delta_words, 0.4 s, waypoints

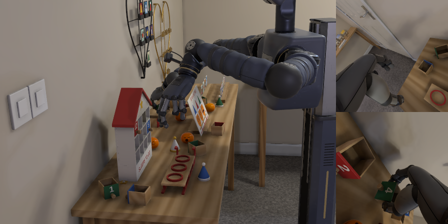R -56 604 2090, 19 82 54, -95 0 33, 45, tips 15 16 124, 23 76 125, 6 76 125, -10 40 61, -21 39 55. L 0 399 1240, 0 100 0, 65 0 76, 72, tips 15 -3 124, 24 -90 125, 7 -90 125, -10 -40 66, -21 -39 59. Base. Camera 667, -1 29 96, 100 4 0

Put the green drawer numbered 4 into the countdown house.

R right 11 up 58 near 73 tipnear 1 ccw 15 tipright 2 close 14t501517497i499491499m500491498r500501496l500501497 L right 0t500500500i500500500m500500500r500500500l500500500 B500500500
